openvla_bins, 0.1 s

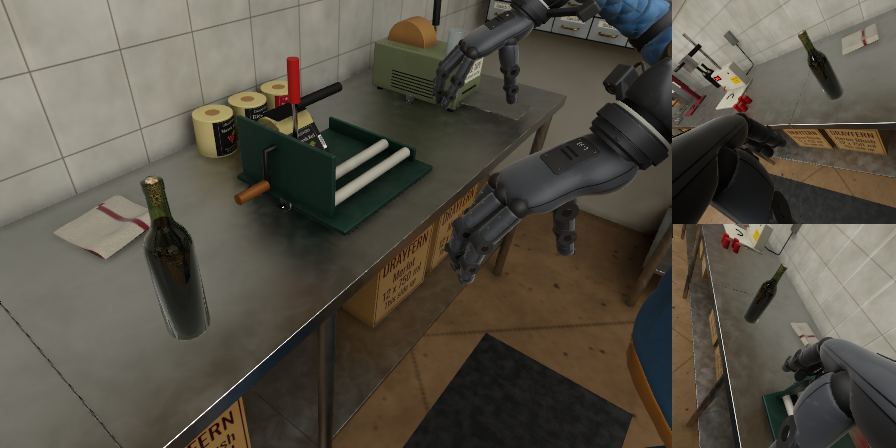R 237 -212 776, -2 79 61, -100 4 -8, 96, tips 17 -13 122, 29 106 123, 6 107 125, -18 107 121. L 185 25 486, -2 79 61, 100 -4 8, 96, tips 17 13 122, 29 -106 123, 6 -107 125, -18 -107 121. Camera 646, 2 -79 -61

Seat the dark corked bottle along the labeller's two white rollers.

128 132 132 128 128 128 255 128 128 128 128 128 128 128 128 128 128 128 128 128 133 132 128 128 128 255 128 128 128 128 128 128 128 128 128 128 128 128
